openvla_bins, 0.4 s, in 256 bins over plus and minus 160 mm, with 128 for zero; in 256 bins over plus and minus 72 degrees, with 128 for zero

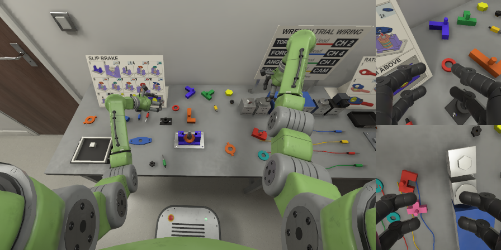R 393 -145 747, 0 54 84, 15 -83 53, 51, tips 18 -33 133, 18 33 132, -18 33 132, -18 -33 132. L -165 -127 846, 53 -15 83, 74 56 -37, 33, tips 18 25 147, 18 -25 146, -18 -25 146, -18 25 146. Base. Head 2 57. Camera 759, 0 -54 -84

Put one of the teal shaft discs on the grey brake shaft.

167 203 134 128 129 130 102 128 128 128 128 128 128 128 128 128 128 128 128 128 128 128 128 128 128 68 128 128 128 128 128 128 128 128 128 128 128 128 128 128 128 128 128
